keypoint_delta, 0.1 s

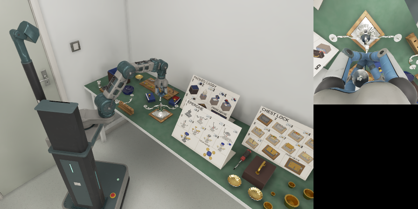R 35 1025 1438, -1 100 0, -71 -1 70, 1, tips 0 -10 153, 9 0 153, 0 10 155, -9 0 155. Base. Camera 2001, 0 62 79, 100 0 0

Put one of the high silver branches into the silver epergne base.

R498500500499499504506499498t500497502i501500500m500498498r501500498 B500500500
